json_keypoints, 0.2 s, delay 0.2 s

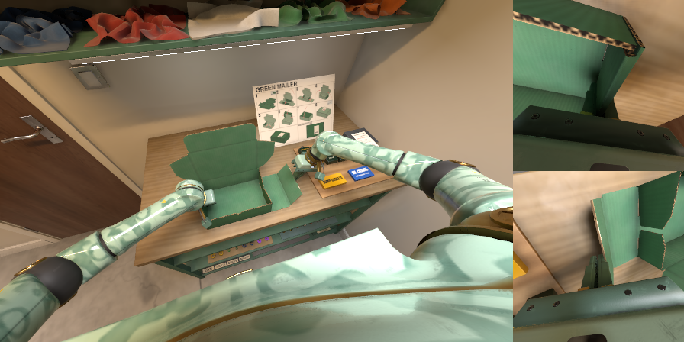R 435 -296 923, 9 34 -93, 2 94 35, 3. L 446 88 893, 36 0 -93, 2 100 0, 8. Base. Camera 96 -22 1515, 57 -18 -80, -30 -95 0
{"right": {"points": [424.2, -337.1, 1035.6, 434.3, -306.6, 919.4, 434.8, -285.1, 927.3]}, "left": {"points": [402.8, 88.9, 1004.6, 445.9, 102.5, 892.6, 445.4, 74.2, 892.5]}, "base": [0.0, 0.0, 0.000]}

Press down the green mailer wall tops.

{"right": {"points": [402.6, -304.5, 1044.7, 434.6, -297.2, 925.8, 435.9, -242.8, 943.2]}, "left": {"points": [402.9, 88.8, 1003.8, 445.6, 99.4, 891.5, 445.3, 75.3, 891.6]}, "base": [0.0, -0.1, 0.000]}
